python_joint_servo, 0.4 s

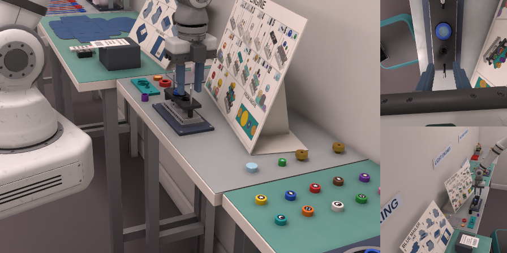R joints 4 18 129 3 33 94, 455 -23 97, 1 3 -100, 98 -19 0, 34. Torso joints 471. Base. Camera -191 -827 481, 57 70 -42, 78 -62 2
arm.servo_j([0.076, 0.319, 2.244, 0.056, 0.576, 1.642])
arm.gripper.move(0.034)
torso.move(0.471)
base.move(0.000, 0.000, 0.000)

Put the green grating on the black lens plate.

arm.servo_j([0.353, 0.340, 2.223, 0.127, 0.603, 1.186])
arm.gripper.move(0.027)
